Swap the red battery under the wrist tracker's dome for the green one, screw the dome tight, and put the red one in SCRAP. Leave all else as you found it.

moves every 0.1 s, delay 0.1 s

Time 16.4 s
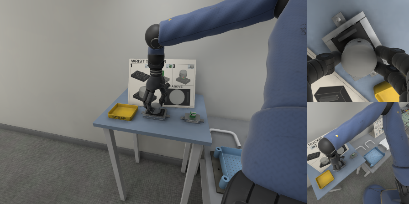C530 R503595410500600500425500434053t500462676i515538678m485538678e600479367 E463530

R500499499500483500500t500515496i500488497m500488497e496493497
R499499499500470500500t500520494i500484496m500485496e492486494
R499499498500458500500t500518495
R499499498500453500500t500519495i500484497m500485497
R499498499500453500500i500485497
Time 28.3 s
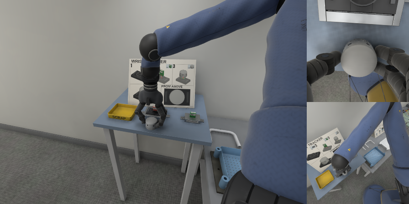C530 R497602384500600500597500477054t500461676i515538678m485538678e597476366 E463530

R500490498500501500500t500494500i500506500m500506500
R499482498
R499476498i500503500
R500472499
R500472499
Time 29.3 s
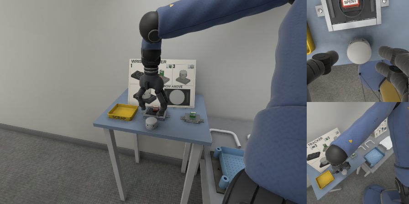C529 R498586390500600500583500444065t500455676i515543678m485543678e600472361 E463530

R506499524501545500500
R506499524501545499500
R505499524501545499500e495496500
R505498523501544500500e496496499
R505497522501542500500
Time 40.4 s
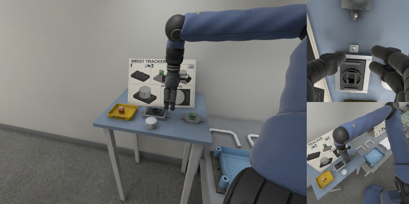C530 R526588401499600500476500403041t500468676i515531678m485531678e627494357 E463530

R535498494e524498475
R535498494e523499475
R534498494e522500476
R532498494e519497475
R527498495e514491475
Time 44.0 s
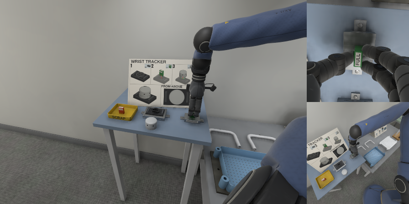C529 R552598397500600500476500403011t500482676i515516678m485516678e638484337 E463530

R499491499e494485492
R499485499e491478488
R498481499e492481489
R490479501e490486497
R479481504e484488507
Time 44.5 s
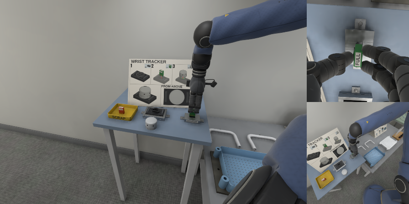C529 R550590398500600500476500403011t500481676i515515678m485516678e633474332 E463530

R465486508
R454490510
R447494511
R445496511
R445499511
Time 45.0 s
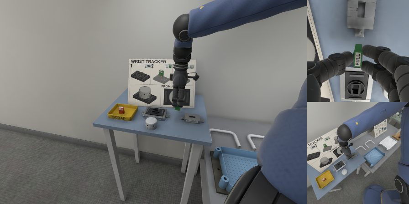C530 R526586404501600500476500403011t500481676i515515678m485516678e612465345 E463530

R444502512
R448505512
R460506508e474508525
R476504504
R491501501
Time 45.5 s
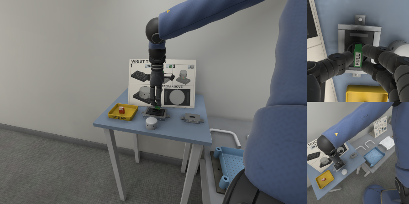C530 R504589409501600500476500403011t500481676i515515678m485516678e593463357 E463530

hold
hold
R500498499500499501500
hold
hold
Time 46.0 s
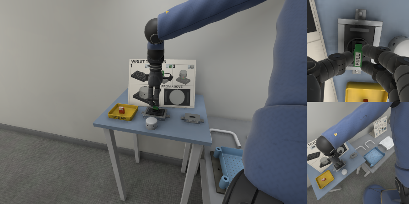C530 R503589410500600500477500403011t500481676i515515678m485516678e593464357 E463530

R499499499
R499501498501501499500
R499502498502501499500
R500502498
R500503499
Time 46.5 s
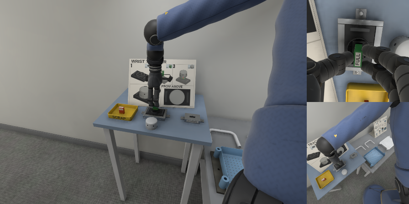C530 R503590410501600502476502403011t500481676i515515678m485516678e593464358 E463530

R500504499
R500504499
R500504498
R500504498
R500504498
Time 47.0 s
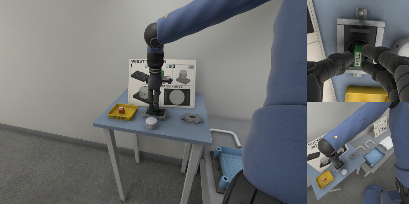C530 R503593410501600502476502403011t500481676i515515678m485516678e592465359 E463530

R500504499
R500504499
R500503498
R500501498
R499500499
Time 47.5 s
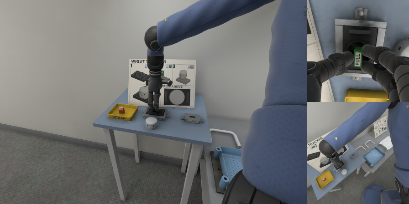C530 R503596410501600502476502403011t500482676i515515678m485516678e592466360 E463530

R500498499
R500498499
hold
hold
hold
hold
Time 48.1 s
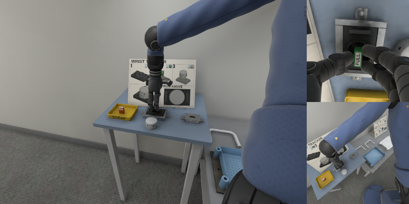C530 R503596410501600502476502403012t500481676i515516678m485516678e592466360 E463530

R499499499t500507497i500494498m500494498
Rt500502500i500499500m500499500
Rt500499500i500501500m500501500
R500498499t500497500i500502500m500502500
R500494498t500496500i500503500m500503500
R500490498t500495500i500507500m500506500
R499484498t500487500i500514500m500514500
R499480498500499499500t500480500i500521500m500521500e505502500
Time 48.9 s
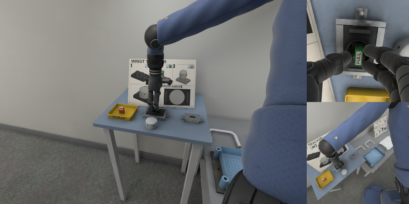C530 R503593410500600502476502403023t500476677i515522678m485521678e593464358 E463530

R499482495500493499500t500475500i500525500m500525500e509509504
R499488490499485500500t500475500i500526500m500526500e508506501
R497493483499473500500t500484500e503498496
R494495477500463500500i500509499
R494498473500457500500
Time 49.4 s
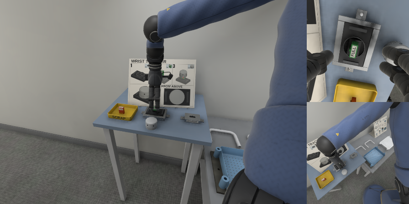C530 R501587405500600501506501400089t500443677i515555679m485555679e595464356 E463530

R494499473499455500500
R495499473499455500500e507506502
R495499473499455500500e509511506
R495500474499456500500e505505502
R494499476499459500500e499497498
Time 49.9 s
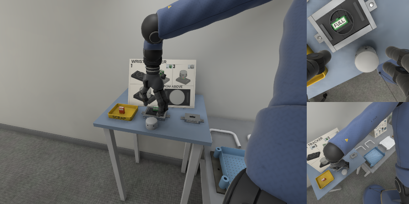C530 R498587391500600501579501438091t500442677i515556678m485556679e597464355 E463530

R495500480499469500500e498497498
R497500486499479500500e500500499
R499500493500489500500e501502501
R500499498500497500500
hold
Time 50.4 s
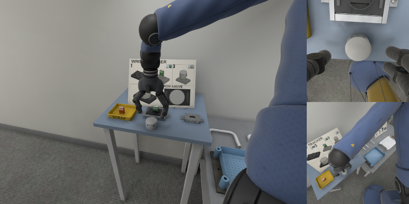C529 R497587384500600501597500477091t500442677i515556678m485556679e596462354 E463530

hold
R499502498t500504500i500496500m500497500
R499507498t500512500i500488500m500489500
R499515498i500488500
R499520499t500511500i500488500m500489500
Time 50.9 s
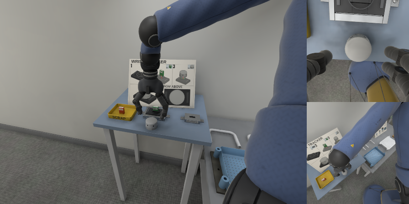C529 R497590384500600500597500476077t500450677i515549678m485550679e595463356 E463530

R499522499t500512500i500488500m500488500
R499521498t500512500i500489500m500488500
R500516498t500503499i500498500m500497499
R500510498t500508498i500494499m500494498
R500505498t500515496i500488497m500490497
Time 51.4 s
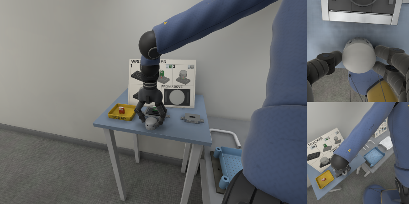C530 R496601384500600500597500476053t500462677i515537678m485537678e592467360 E463530

R500501499t500519495i500485497m500486497
Ri500485497
Rt500519495i500484497m500486497
R500499499
R500495499
R500489499
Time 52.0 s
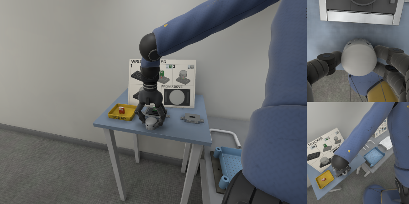C530 R496601384500600500597500476049t500464676i515536678m485535677e593467360 E463530

R500479498
R500472499500499500500
R500470503500493500500
R501472507500485500500
R503478514500474500500e503495492
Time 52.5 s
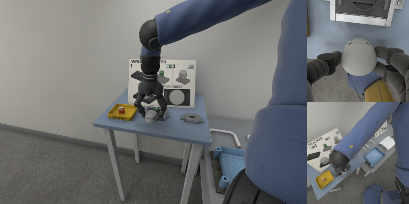C529 R497588386500600500599501487049t500464676i515536678m485535677e595462354 E463530

R505485520500464499500e500496496
R506492522500460499500
R505496522500459500500
R505498522500458500500
R506498522500458500500
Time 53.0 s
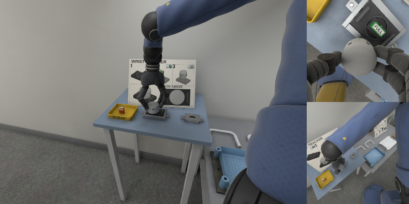C530 R500585398500600499583500556049t500464676i515536678m485535677e593459352 E463530

R505498522501459500500
R505498522501460500500
R504501517501467500500e498506507
R503505512501476500500e506516515
R503511505500487500500e506517516
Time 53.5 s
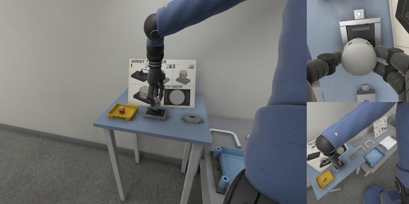C529 R503586408500600500532500595049t500464676i515536678m485535677e592459353 E463530

R501513501e502512512
R499511498
R499508498501501500500
R500504498t500518496m500487498
R500501498
